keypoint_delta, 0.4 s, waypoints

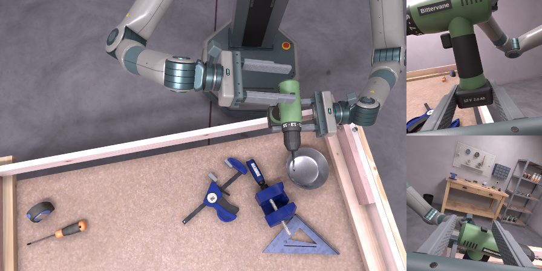R 194 678 325, 99 16 -2, 0 -15 -99, 74. L 201 858 303, -100 5 -4, -4 0 100, 62. Camera 1050, -1 96 28, 100 1 0

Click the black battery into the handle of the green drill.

R512504500500500499499501499 L500498501500500489499499509
